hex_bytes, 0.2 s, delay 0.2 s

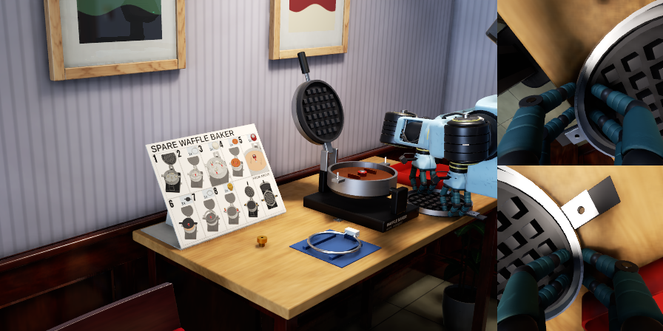R 608 645 1937, 0 100 -1, -21 1 98, 10, tips 18 -19 130, 19 7 130, -19 7 130, -19 -20 131. L 651 645 1730, 0 100 0, -21 0 98, 14, tips 18 20 130, 19 -10 130, -19 -10 130, -19 19 130. Base. Camera 664, 0 28 96, 100 -1 0

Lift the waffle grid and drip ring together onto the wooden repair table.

80A80B7F1800800800D008007E48048008148028008148028007E38027FC8037EB800800800B1A7FE84680280076D80180075F801800847801800800800
